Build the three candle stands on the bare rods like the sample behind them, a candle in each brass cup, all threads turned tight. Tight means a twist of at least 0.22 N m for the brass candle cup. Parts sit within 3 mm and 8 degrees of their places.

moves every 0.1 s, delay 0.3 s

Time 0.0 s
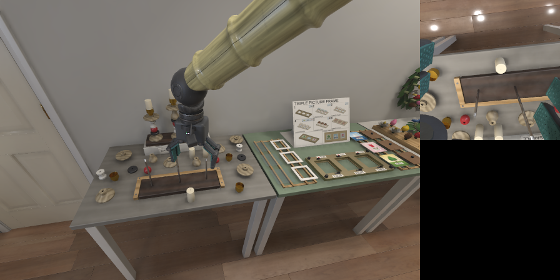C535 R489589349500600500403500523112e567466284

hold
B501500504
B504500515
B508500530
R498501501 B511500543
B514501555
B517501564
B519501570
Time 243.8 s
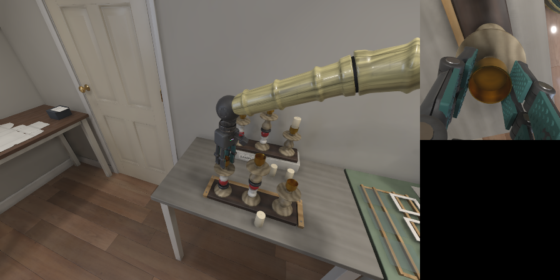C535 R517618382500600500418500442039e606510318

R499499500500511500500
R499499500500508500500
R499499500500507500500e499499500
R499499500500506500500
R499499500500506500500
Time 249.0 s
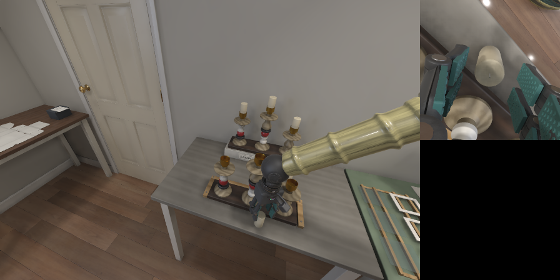C535 R552651343500600500401500483056e630511302

R500503500
hold
hold
R499500499500500500460
R499500500500500500460
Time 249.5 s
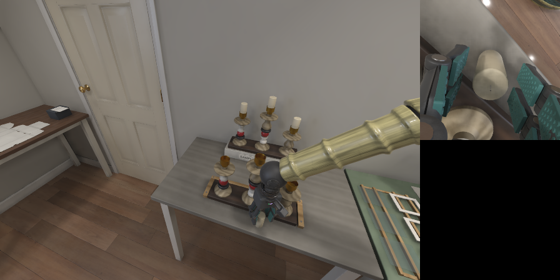C535 R552657343500600500401500483056e629515306

R500500500500500500460
R500500500500500500464
R500498500
R499486500
R500471500e507486483
R500455500e511480474
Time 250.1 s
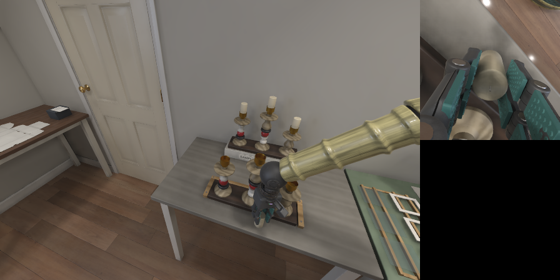C535 R552657343500600500401500483031e629514306

R501444500e513477467
R502439501e512476464
R502438502e512479464
R503438503e511482466
R505438504e510484466
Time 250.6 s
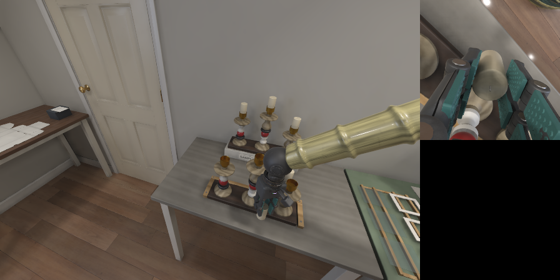C535 R552639343500600501401500483031e633506296

R509440505e510487468
R513441507e510490470
R520451511e511495475
R527467515500500499500e512502482
R535491520e515511491
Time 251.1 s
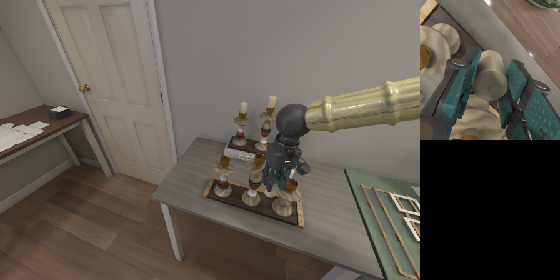C535 R556603345499600500401499483031e641495273

R539512522
R538527521
R531533518
R519530511e509516508
R509522505
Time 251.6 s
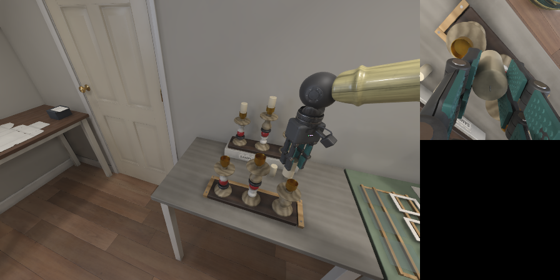C535 R571594353499600500401499483031e647499268

R503511502
R500503500500499500500
R499500500
R500500500500500500500
R500501500
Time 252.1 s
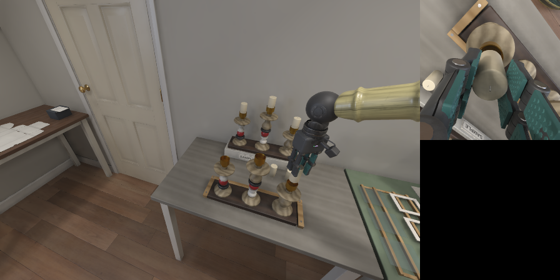C535 R580607358500600500401500483031e651506271

R500506500
R499512500
R500515500
R500515500
R500512499
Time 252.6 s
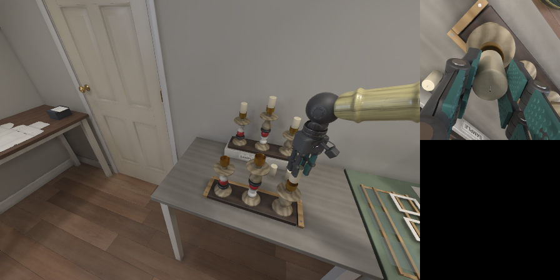C535 R580608358500600500402500482031e651506272

R499508500e502505503
R499504500
R500502500500500500521
hold
hold
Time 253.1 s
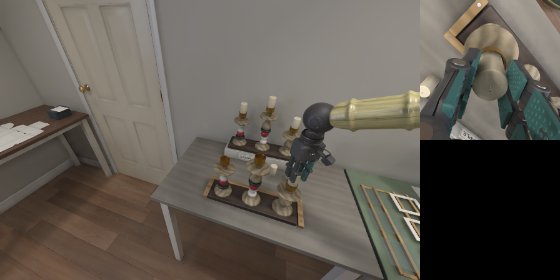C535 R580615358500600500402500483031e651509275

R499499500
hold
hold
hold
R500486500
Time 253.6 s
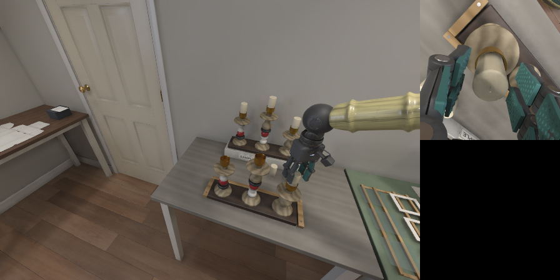C535 R580615358500600500402500483052e651509275

R500471502
R500458509e497489491
R501455518e494490497
R503468532e489494511
R504485544e485500525
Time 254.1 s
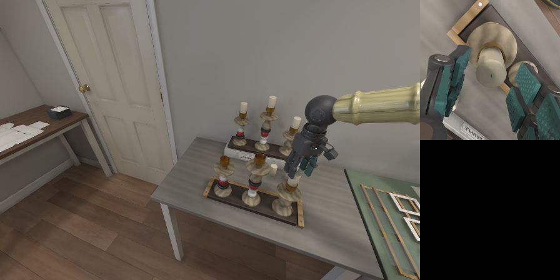C535 R581604360500600500402500483052e651505272

R504505552e483508536
R505520555500500500503e482514541
R505531553e483519543
R505537549e485523541
R504542545e485526539
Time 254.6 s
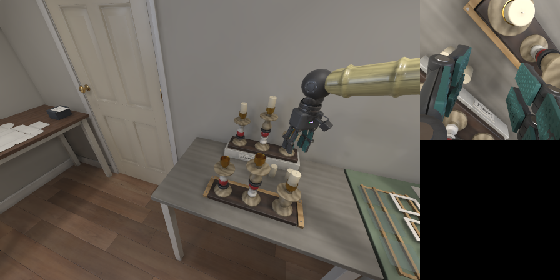C535 R583599383499600499402499482052e643507285

R503548540501501499500e486528536
R503553532e489530533
R503556525e492531528
R502555516e494529522
R501551509e496525517
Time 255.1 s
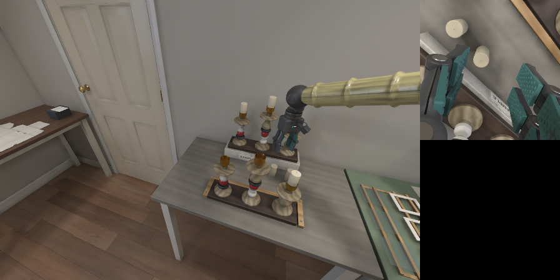C535 R585622406500600499401500483055e635521306

R500539504
R499525501
R499512500501500500500
hold
hold
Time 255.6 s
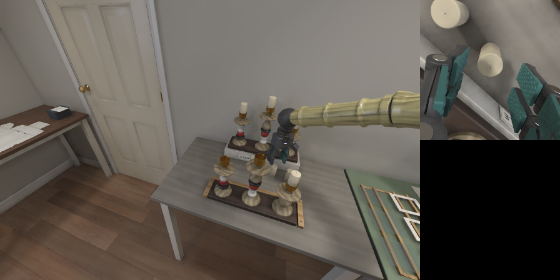C535 R586644411500600499401500483055e632532314

hold
R500510500
R500520500
R500524500e500514506
R500520500
R499514499
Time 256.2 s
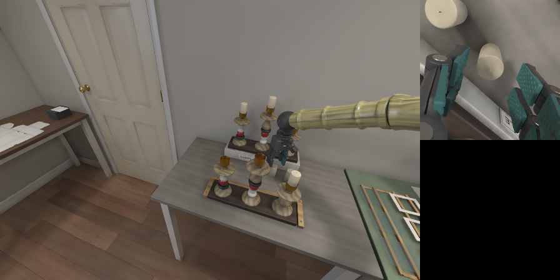C535 R586649411500600500401500483055e632535317

R499507500
R499503501
hold
hold
hold
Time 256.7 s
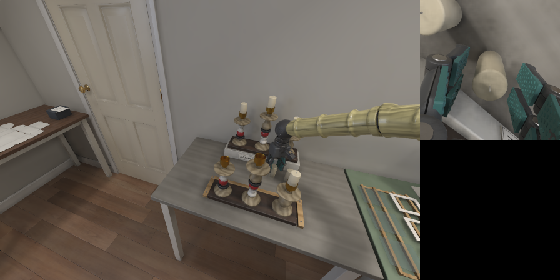C535 R586657411500600500401500483055e631539318

R500499500500500500460
R500499500500500500460
R500499500500500500460
R499500500500500500460
R499500500500500500490
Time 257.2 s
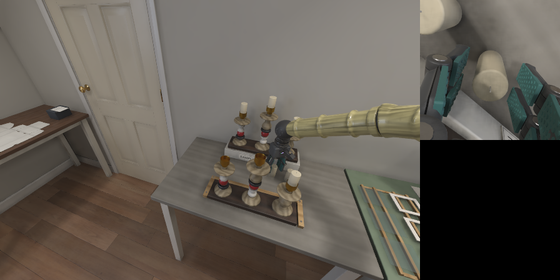C535 R586657411500600500401500483051e631539318

R499500500500500500490
R500492499500500500490
R499478499
R498460498e504480488
R496446495e505475484
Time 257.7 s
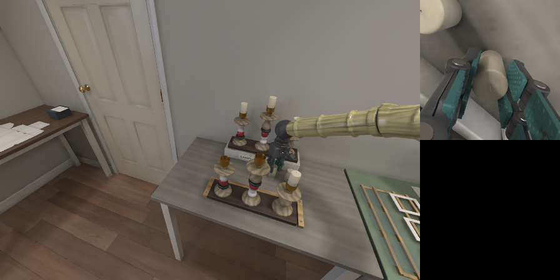C535 R586656411500600500401500483031e631538318

R494439493e503470482
R491437490e501468481
R486439486e500468480
R483440482e499468479
R481442478e498468479
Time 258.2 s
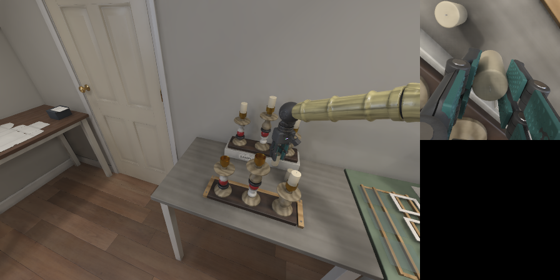C535 R583629408500600501401500483031e633524309

R478445475e497469478
R474449472e496471478
R470453468e496472478
R467458464499499500500e495473479
R465464461e494475480
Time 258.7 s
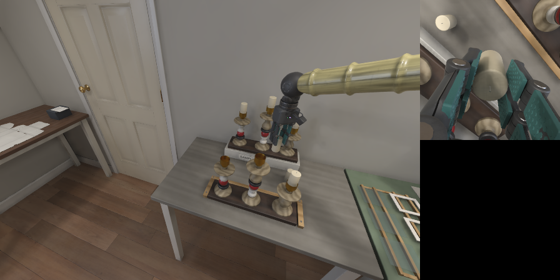C535 R573598396500600501401500483031e632507297

R463473459e493478481
R463484460e492481485
R470497468e494488492
R481508480
R491511491
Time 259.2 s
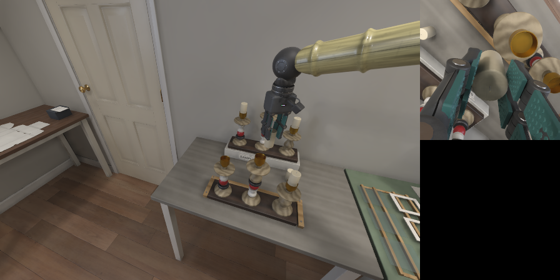C535 R556582378500600501402501483031e630496288

R497507497
hold
hold
hold
R500507501
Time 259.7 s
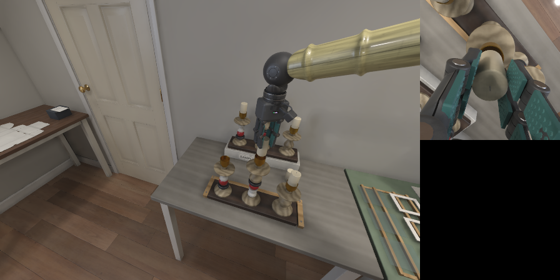C535 R549584370500600500402500483031e628493286

R500513501
R499516500
R499515500
R500512499
R500508499e503505503
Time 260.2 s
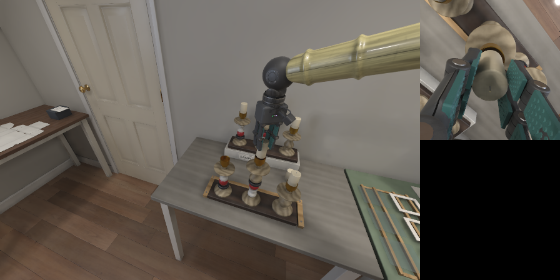C535 R549589370500600500402500483031e627494288

R500504500
R500501500500500500521
hold
R499500500
hold
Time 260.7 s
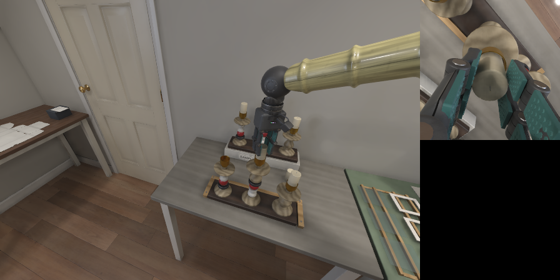C535 R549593370500600500402500483031e628495289

hold
hold
R500484500
R501467501
R504450502e501488484
R508442504e502489483
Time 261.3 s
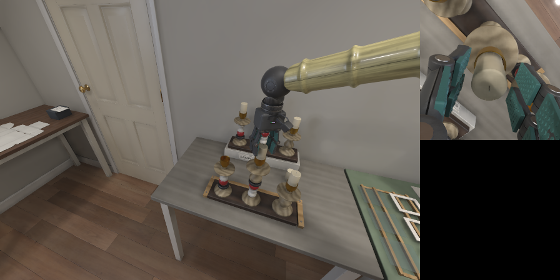C535 R549593370500600500402500483052e628495289

R516448509e504493486
R523465514
R532491520
R539516524
R541537524e518523510
